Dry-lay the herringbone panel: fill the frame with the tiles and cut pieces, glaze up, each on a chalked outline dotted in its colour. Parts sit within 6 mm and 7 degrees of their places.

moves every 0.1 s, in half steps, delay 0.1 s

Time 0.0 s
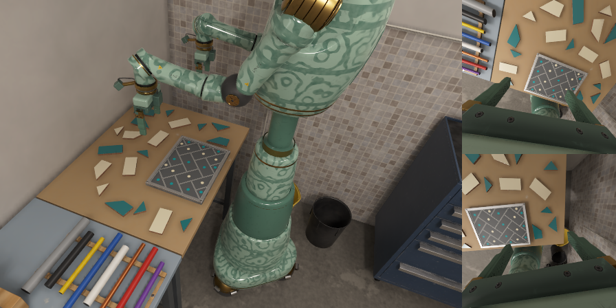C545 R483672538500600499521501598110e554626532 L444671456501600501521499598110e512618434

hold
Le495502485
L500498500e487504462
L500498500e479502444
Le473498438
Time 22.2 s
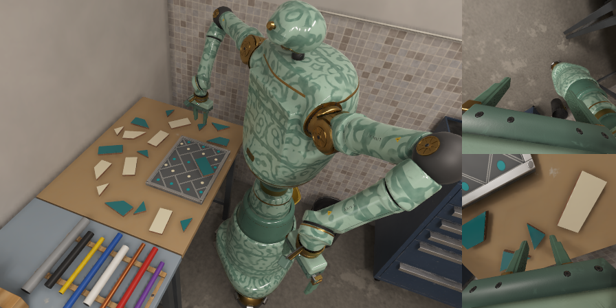C545 R481742551501600499413501550043e500628590 L560705345500600501461499592110e599588343

R500532497
R500524500
R500516500
R501510499500502500480
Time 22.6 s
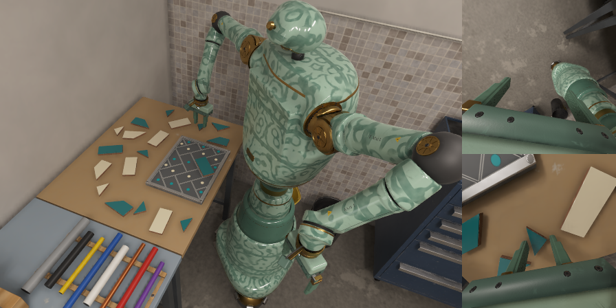C545 R481748551501600499413501550043e499633589 L560705345500600501461499592110e599588343

hold
R499500501500500500500
hold
R499498501
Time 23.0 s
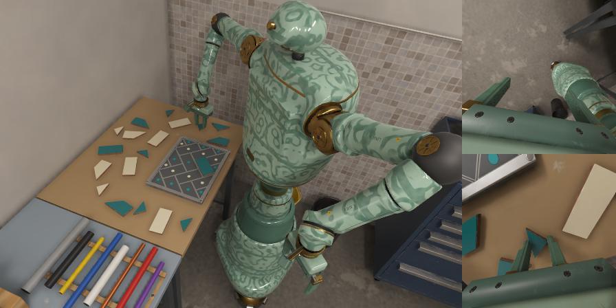C545 R482749551501600499414502550033e499634589 L560705345500600501461499592110e599588343

R500484500
R503468497500498500500
R507458487500486500500
R515456473500472500500
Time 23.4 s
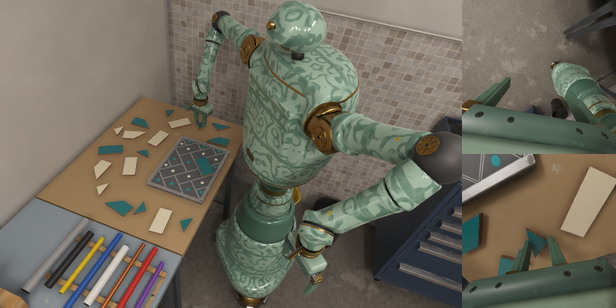C545 R481746551501600499413501550033e499632589 L560704345500600501461499592110e599588343

R523466456500454500500
R529478444500442500500
R534490436501432499500
R536498431501426499500
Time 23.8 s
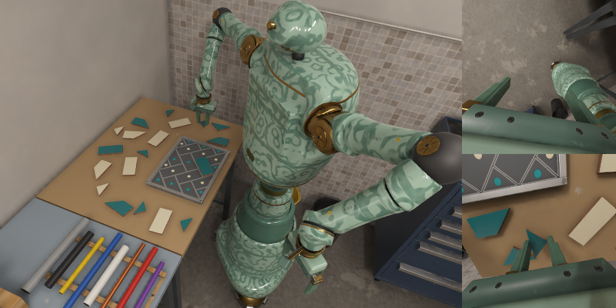C545 R485739542501600499402501522033e500630590 L561705345500600500461499592110e599588343

R537502427500424500500
R537502427499424501500
R537500430500424500500
R537500430500424500500e478566471
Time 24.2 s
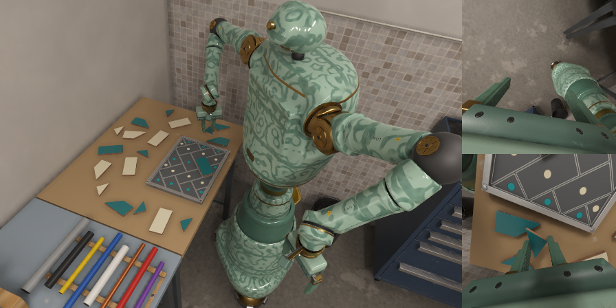C545 R493739528501600499405500468033e497641587 L560705345500600501461499592110e599588343

R537500427500424500500
R536500429500426500500
R534500436499434499500
R529502444499442499500
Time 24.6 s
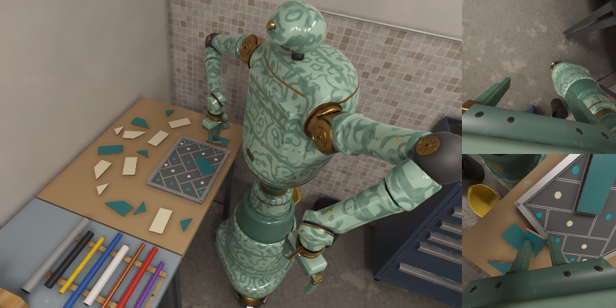C545 R500739513500600499436500423033e492656580 L560705345500600500461499592110e599588343

R522512460500458500500
R514520474500472500500
R507514487500486500500
R504506496
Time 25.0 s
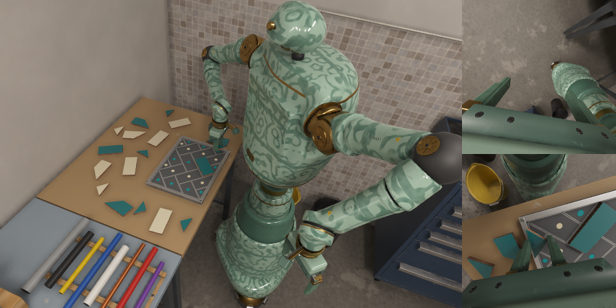C545 R505741504501600499464499407033e490666573 L560705345500600501461499592110e599588343

hold
hold
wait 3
R500502503501500499500
R500508503
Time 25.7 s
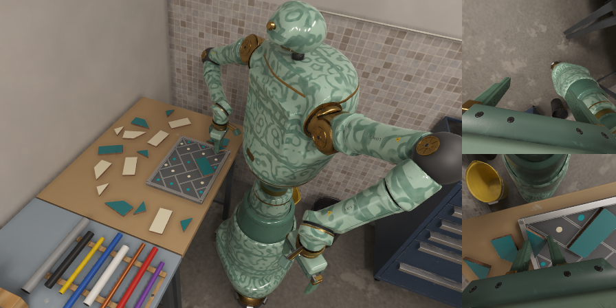C545 R505742503501600499466499406033e490667573 L560705345500600501461499592110e599588343

R499516501
R500520500
R500516500
R501508501500500500510
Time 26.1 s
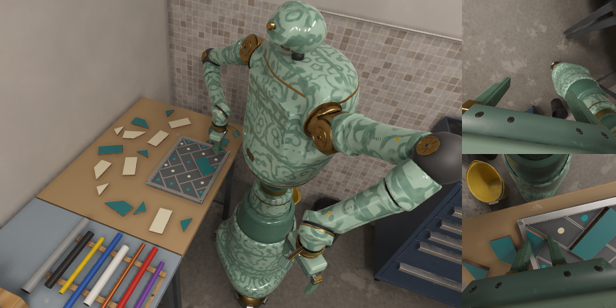C545 R505745504502600500466500406033e490668572 L560705345500600501461499592110e599588343

R501502501500500500506
hold
hold
R500496500
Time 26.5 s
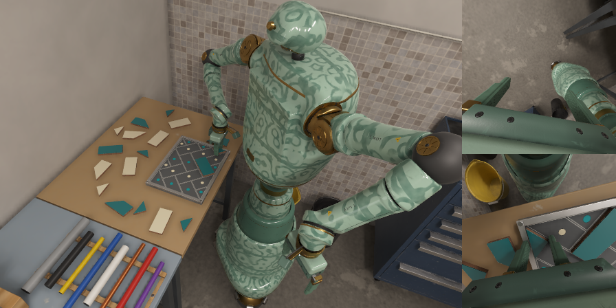C545 R505746504501600499466500406039e491668572 L560705345500600501461499592110e599588343

R500484500
R496470501500502500520
R477464506500516500500
R454466511500532500500
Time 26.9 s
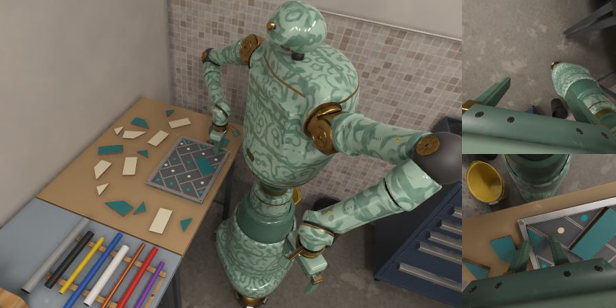C545 R505743504501600499466500406040e490667573 L560705345500600501461499592110e599588343

R424478518500552500500
R401490524500568500500
R385496530500578500500
R375498532500584500500
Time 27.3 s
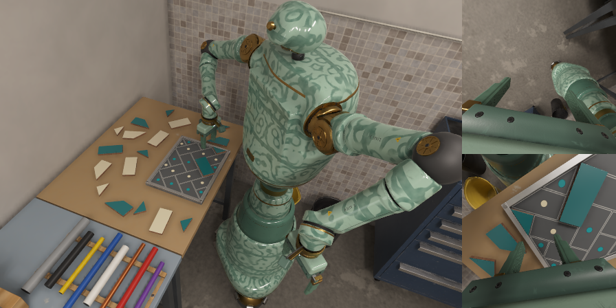C545 R491738507502600499436501423059e489658576 L560705345500600501461499592110e599588343

R372498532500586500500
R372498532500588500500
R375498532501586501500
R378498532501584501500
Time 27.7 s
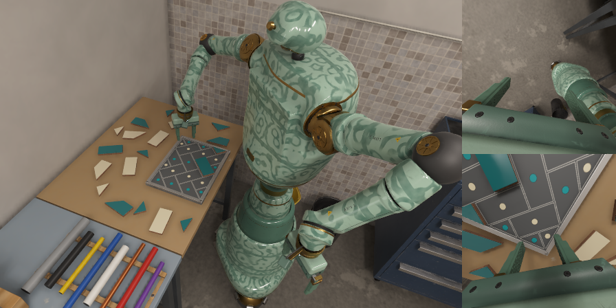C545 R464738514502600499403502474059e487653577 L560705345500600501461499592110e599588343

R386502529500578503500
R401508524499566501500
R428516520500548500500
R454522514501532501500
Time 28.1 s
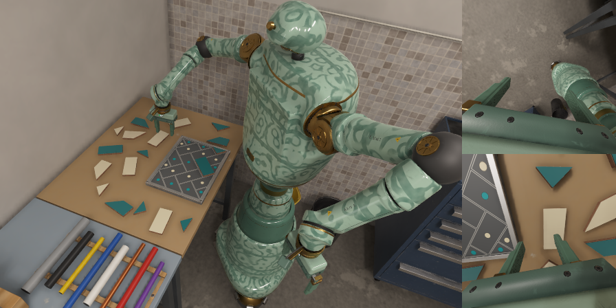C545 R441739521502600498405502530059e482655573 L560705345500600501461499592110e599588343

R479516505501516501500
hold
R500500500
hold
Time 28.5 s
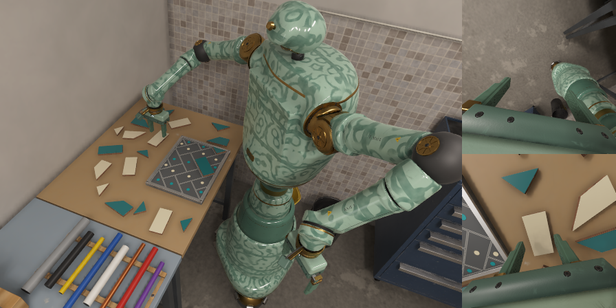C545 R434742522502600498410503544059e481658570 L560705345500600501461499592110e599588343

hold
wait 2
R500516500501500501500
R500532500
R500536497500498503500
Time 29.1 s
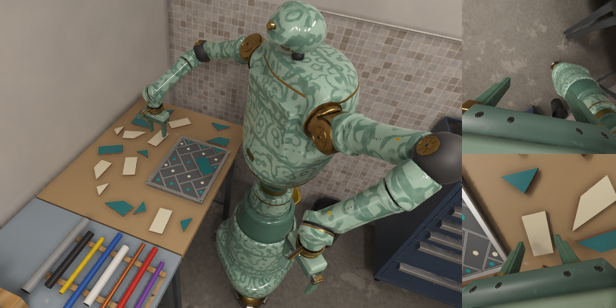C545 R434743522501600499410502544059e481658569 L560705345500600501461499592110e599588343

R499526499
R500516500
R501508501500500500480
R500504500
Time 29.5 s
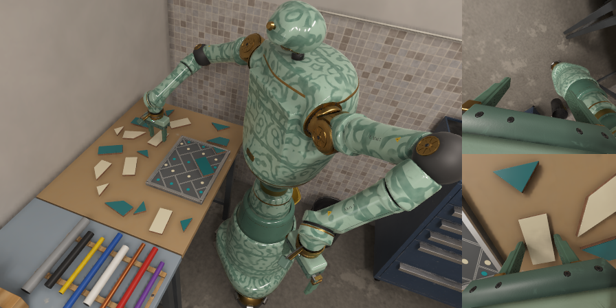C545 R434749522500600499410501543059e481661568 L560705345500600501461499592110e599588343

hold
hold
R500498500
R500486500
R504470499500502500500
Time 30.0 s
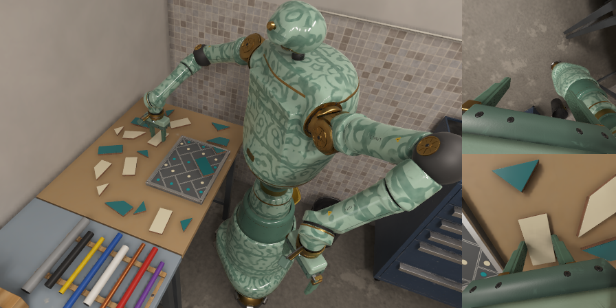C545 R434750522500600499410501543050e481662567 L560705345500600501461499592110e599588343

R520456491500510500500
R541454484500520500500
R565464473500532500500
R583478466500542500500
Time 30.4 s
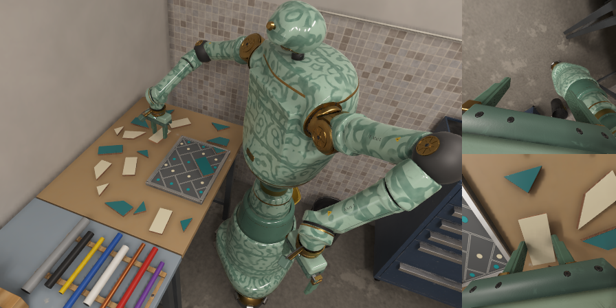C545 R438742520500600499413500550050e482658571 L560705345500600501461499592110e599588343

R595490459499550499500
R601498456500554497500
R595502459500550497500
R583502463500542500500
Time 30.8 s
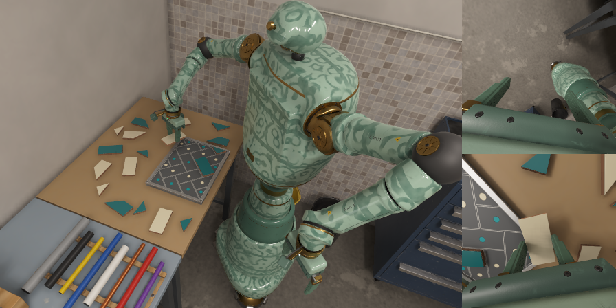C545 R457739512500600499435501576050e484656574 L560705345500600501461499592110e599588343

R562512473500532500500
R541520484499522499500
R521516493499512499500
hold
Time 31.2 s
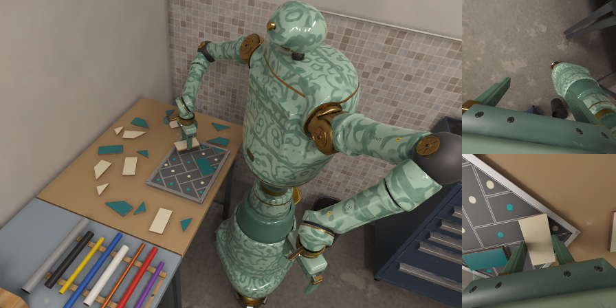C545 R470741506501600499455501589050e486660573 L561705345500600501461499592110e599588343

hold
hold
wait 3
R501504501
R501508501e497498497
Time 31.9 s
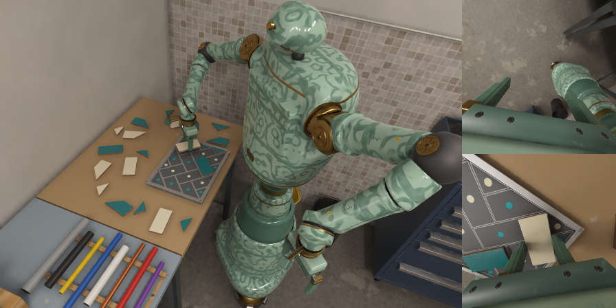C545 R471742506501600499457501590050e486661573 L560705345500600501461499592110e599588343

R501516501
R500518500
R501516499
R500508500500500500510
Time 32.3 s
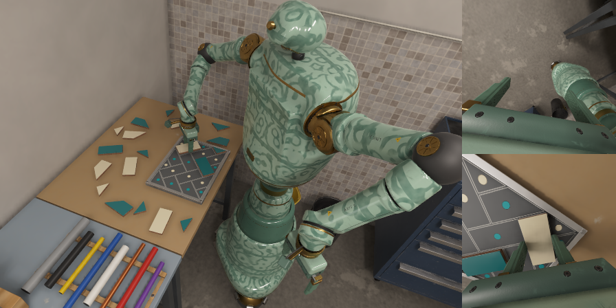C545 R471746506501600499457501590050e486662572 L560705345500600501461499592110e599588343

R500502500500500500506
R500498500
R501484501
R500468503500500500504
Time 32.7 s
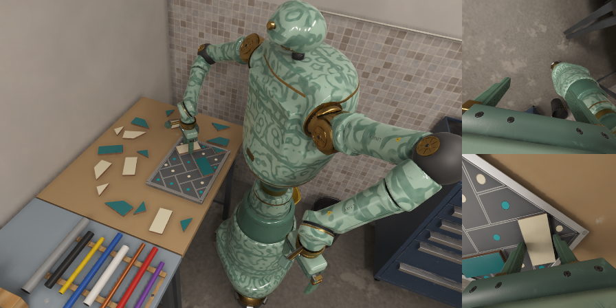C545 R471746506501600499457501590056e486662572 L560705345500600501461499592110e599588343

R496462518
R489466540
R484478565500498500500
R477490584
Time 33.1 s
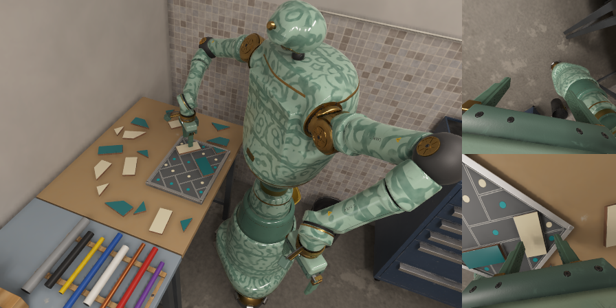C545 R470739512501600499456501590060e486656576 L560705345500600501461499592110e599588343

R475498598500498500500
R474500605500498500500
R471498608500498500500
R472498607500498500500
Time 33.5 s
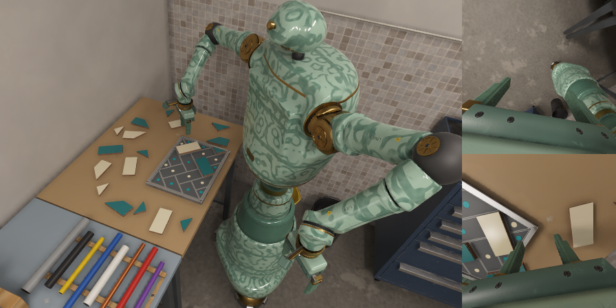C545 R465739532501600499455501589060e493644584 L560705345500600501461499592110e599588343

R473502599500498500500
R477508584500498500500
R483516561500498500500
R491520541
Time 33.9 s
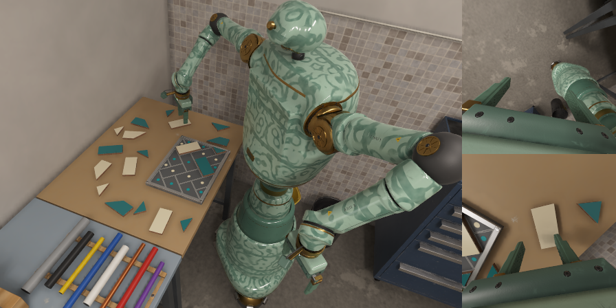C545 R459740551501600499454502589060e497634588 L560705345500600501461499592110e599588343

R496516521
hold
hold
hold
hold
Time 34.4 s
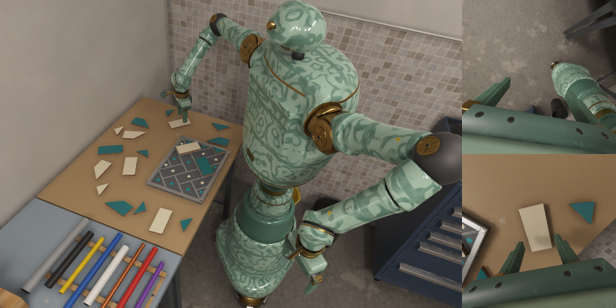C545 R459743555501600499453502588060e497635588 L560705345500600501461499592110e599588343

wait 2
R499514499
R500530497
R501532499
R500524500
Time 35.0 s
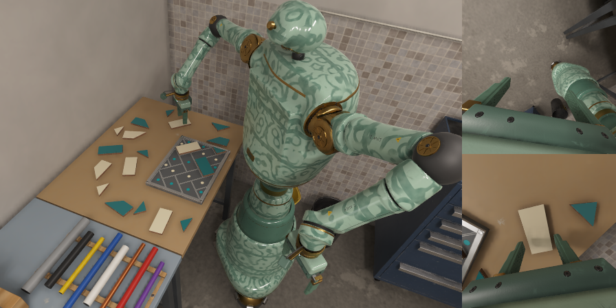C545 R458746555501600499453501588060e496637587 L561705345500600501461499592110e599588343

R500516500
R500510500
hold
hold
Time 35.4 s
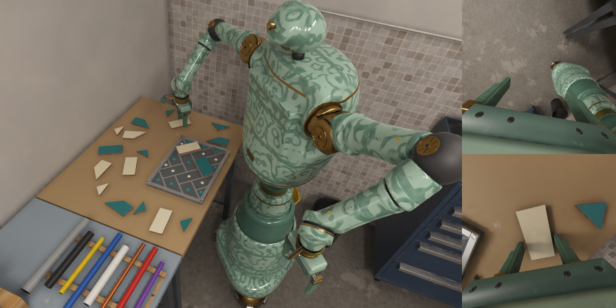C545 R458750555501600499453502588060e495640587 L560705345500600501461499592110e599588343

R501500499500500500480
hold
hold
hold
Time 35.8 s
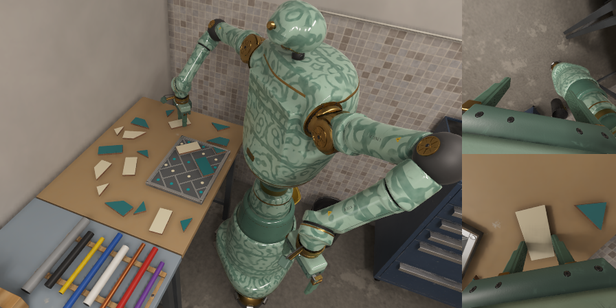C545 R458750555501600499454501589050e495640586 L560705345500600501461499592110e599588343

R500498500
R500484500
R503468497
R512456484
R523456464
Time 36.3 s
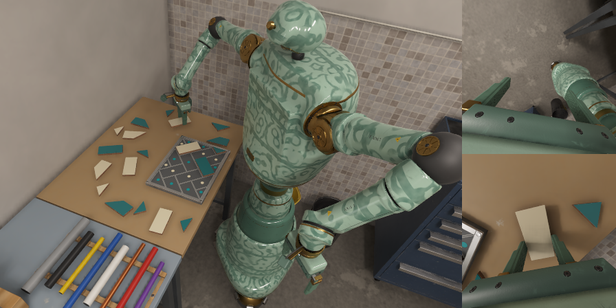C545 R459746554501600499453501588050e496638587 L560704345500600501461499592110e599588343

R536464443500502500500
R547478426
R555490411
R559498407500502500500
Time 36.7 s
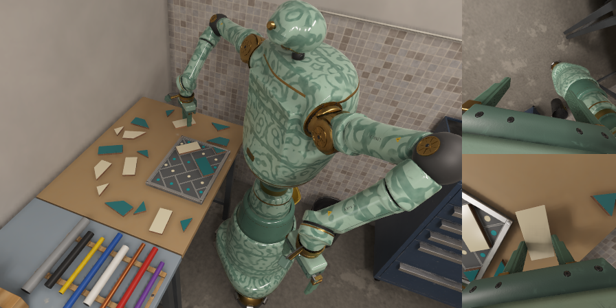C545 R467739541501600499454501589050e497635588 L560705345500600500461499592110e599588343

R562502404
R563502403
R562500404499502499500e475566465
R562500404
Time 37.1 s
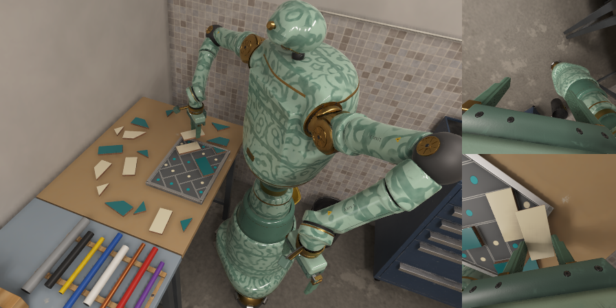C545 R479739521501600499455501589050e493646584 L560705345500600500461499592110e599588343

R554500413
R547502426500502500500
R537512444
R525520463
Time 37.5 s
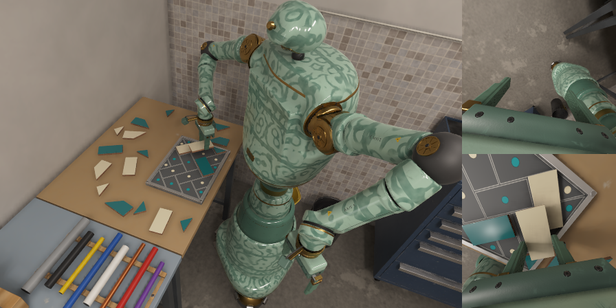C545 R490739504501600499456501590050e489660575 L560705345500600500461499592110e599588343

R511516483
R504504496
hold
hold
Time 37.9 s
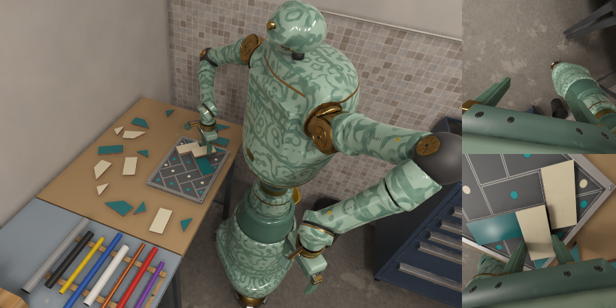C545 R492742501501600499457501590050e488666571 L560704345500600501461499592110e599588343

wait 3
R499504501500502500500
R499508501
R499514501
R501518501
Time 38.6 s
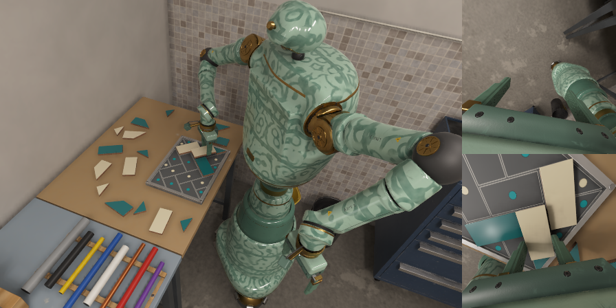C545 R492743501501600499457501590050e488667571 L560705345500600501461499592110e599588343

R501514501
R500508500500500500510
R500502500500500500506
hold
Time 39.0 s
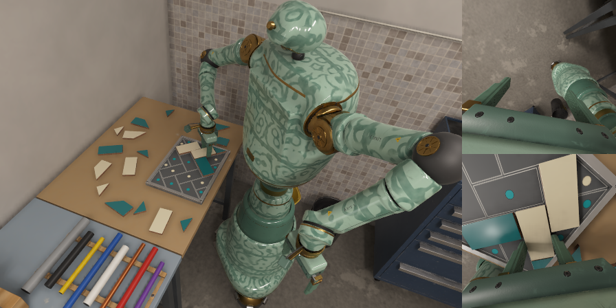C545 R492746501501600499457501590051e489668571 L560704345500600501461499592110e599588343

hold
R500496500
R500484500
R499470501500500500488
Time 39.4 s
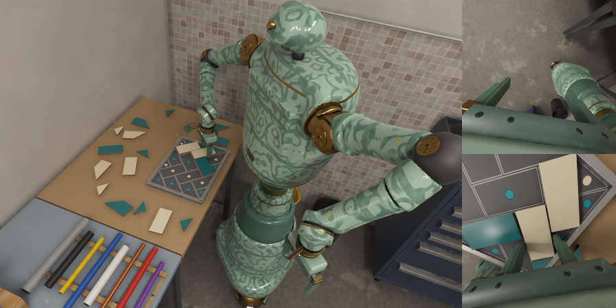C545 R492745501501600499457501590056e489668571 L560705345500600501461499592110e599588343

R489464514500496500500
R478466532500492500500
R464478552500486500500
R450490566500482500500
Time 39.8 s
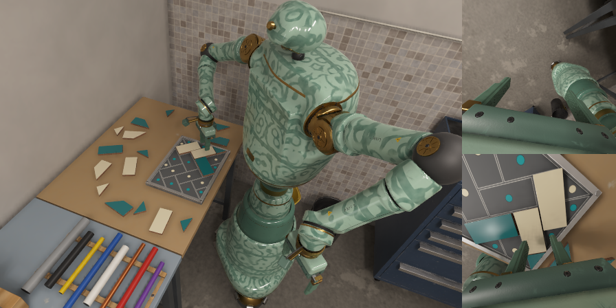C545 R489739505501600499454501589044e489662574 L560705345500600501461499592110e599588343

R443498576500480500500
R439498583500478500500
R438498585500476500500
R438498585500476500500
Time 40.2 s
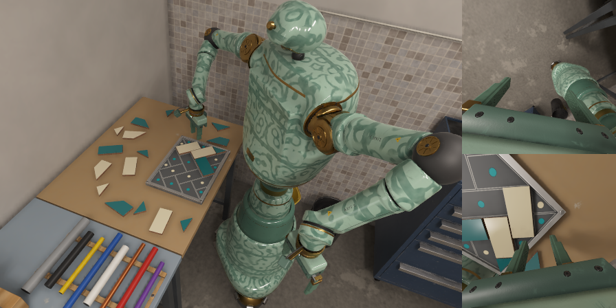C545 R477738522501600499441501581044e492648582 L560705345500600501461499592110e599588343

R438498585500476500500
R438496585500478500500
R438496585500476500500
R438498585500476500500
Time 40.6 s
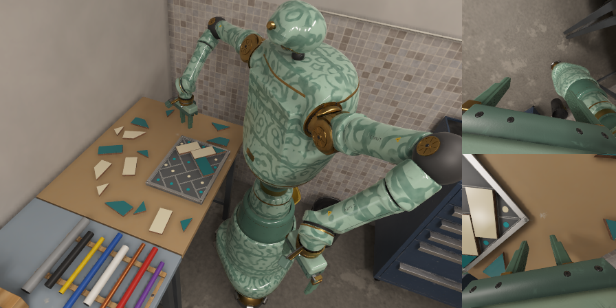C545 R464738539501600499429502570044e495638587 L560705345500600501461499592110e599588343

R438498585501476501500
R439498583501476501500
R439498583500476500500
R439498583500476500500
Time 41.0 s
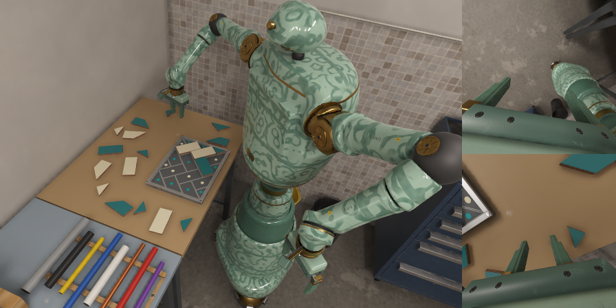C545 R451738557501600499418502557044e496635588 L560705345500600501461499592110e599588343

R445502575500478500500
R452508565501482501500
R465516547501486501500
R478522532501490501500
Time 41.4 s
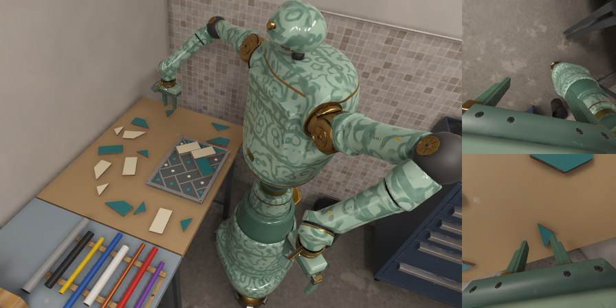C545 R440739572501600499411502545044e495638586 L560705345500600501461499592110e599588343

R490516516
R496506504
hold
hold
hold
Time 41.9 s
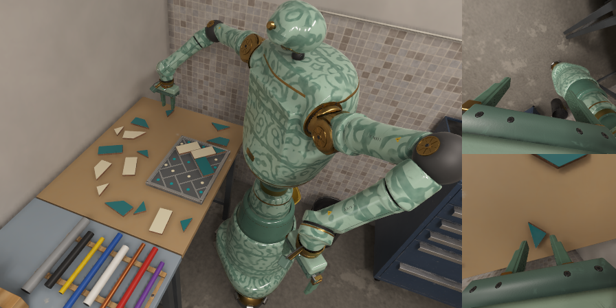C545 R438742575501600499409501542044e493641585 L560705345500600501461499592110e599588343

hold
hold
R499516499
R497532497
R497536497
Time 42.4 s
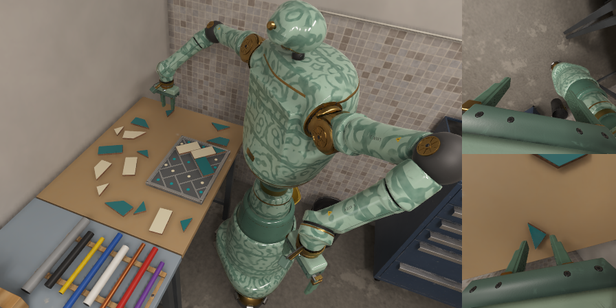C545 R438744575501600499409501542044e493642585 L561705345500600501461499592110e599588343

R499526499
R500516500
R501510501500498500479
hold
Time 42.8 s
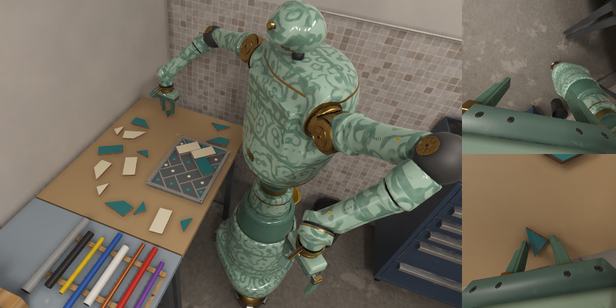C545 R437749574501600499409501542044e492647583 L560705345500600501461499592110e599588343

hold
R500500500
R500498500
R500484500
R503468497
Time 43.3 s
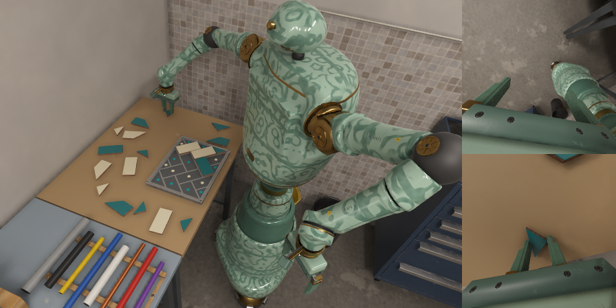C545 R438750574501600499409502541033e491647583 L560705345500600501461499592110e599588343

R515458481500488500500
R529456464500472500500
R546466441500456500500
R558478425500446500500
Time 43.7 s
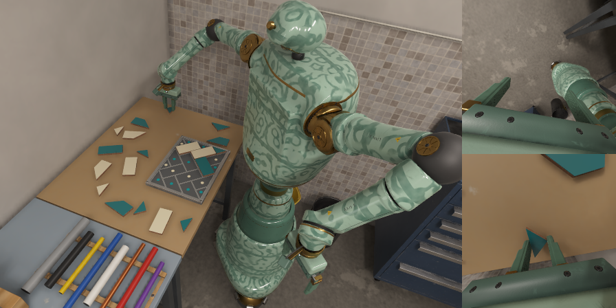C545 R441741569500600500404501529033e494640586 L560704345500600500461499592110e599588343

R571492412500436500500
R575498405499430499500
R577502402499428499500
R577502402499428499500
